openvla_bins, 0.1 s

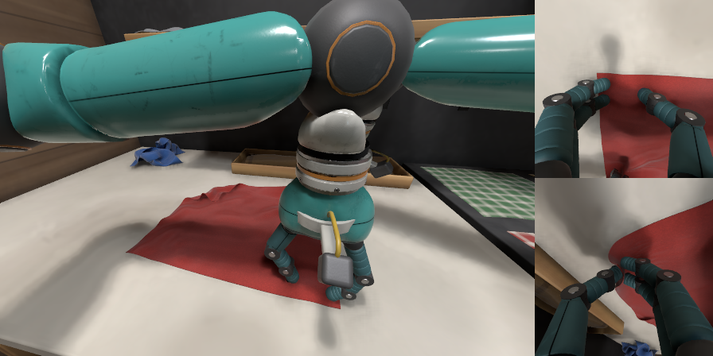R 101 33 374, -13 70 70, -56 53 -64, 0, tips 0 -9 146, 12 4 147, -12 4 147. L 59 130 233, 2 88 47, -97 -9 22, 34, tips 0 26 146, 12 -24 147, -12 -25 147. Base. Head 10 28. Camera 241, 0 -88 -47

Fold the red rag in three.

128 128 128 128 128 128 0 128 128 128 128 128 128 128 128 128 128 129 128 128 128 128 70 128 128 128 128 128 128 128 129 128 128 128 128 128 128
